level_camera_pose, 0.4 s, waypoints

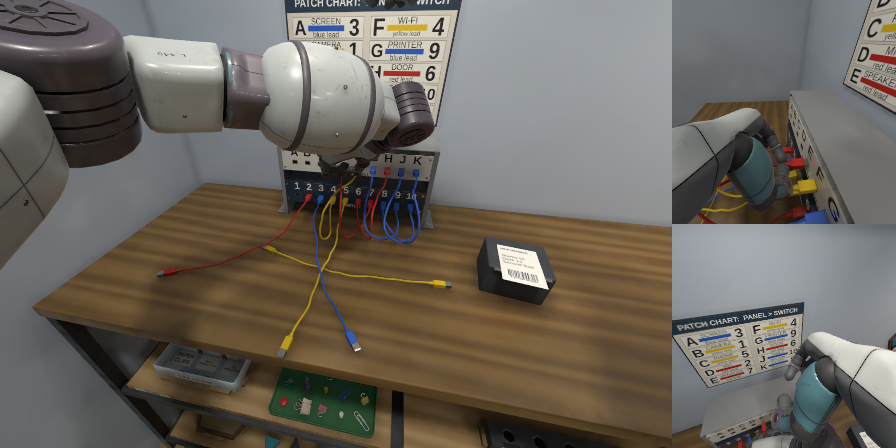R 74 -45 583, -38 84 38, 71 0 70, 14, tips 24 34 133, 26 83 136, 9 54 93. L 17 281 647, 4 84 55, 100 1 -8, 0, tips 24 -45 134, 28 -68 136, 9 -54 93. Base. Head -5 34. Camera 456, 0 56 83, 100 0 0
R519489396462584538571500570014t500500500i500500500m500500500 L504570412504584555600501492000t500500500i500500500m500500500 B500500500 E500500

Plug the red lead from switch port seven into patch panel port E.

R518489396462584538571500570013t500501500i500499500 L505571414504584555600501492000t500494497i501506497m500500499
